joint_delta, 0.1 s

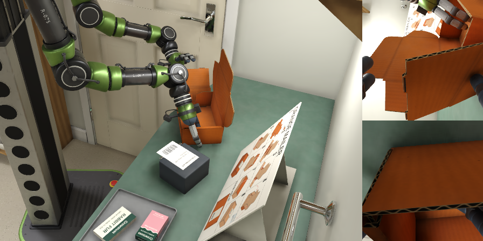R joints -23 4 75 -44 -78 -57, 526 -120 23, 34 6 -94, -11 99 2, 69, tips 0 -44 145, 12 42 146, -12 43 146. L joints 19 0 70 56 -74 -101, 503 128 121, 43 -90 5, 0 -6 -100, 118, tips 0 69 145, 12 -67 146, -12 -67 147. Torso joints 745. Base. Camera 437 -1145 908, 2 78 -62, 100 -1 2

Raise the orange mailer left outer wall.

R492507475485501519504t500500500i500507502m500500500 L488505476544506494497t500497502i500500500m500499500 B500500500
